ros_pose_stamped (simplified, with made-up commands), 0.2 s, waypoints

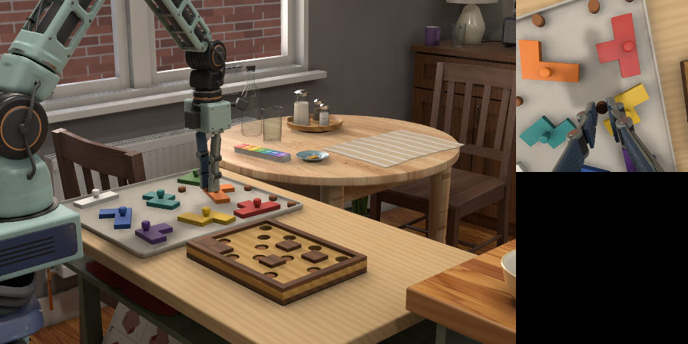R 518 105 79, 0 0 -100, -1 -100 0, 19. Base. Camera -434 -1195 578, 62 73 -29, 76 -65 -1
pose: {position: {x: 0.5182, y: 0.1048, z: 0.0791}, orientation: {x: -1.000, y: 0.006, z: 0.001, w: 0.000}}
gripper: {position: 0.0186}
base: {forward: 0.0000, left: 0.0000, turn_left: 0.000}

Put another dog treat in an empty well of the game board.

pose: {position: {x: 0.5087, y: 0.0515, z: 0.0781}, orientation: {x: -1.000, y: 0.002, z: 0.001, w: -0.004}}
gripper: {position: 0.0140}
base: {forward: -0.0001, left: -0.0001, turn_left: 0.000}
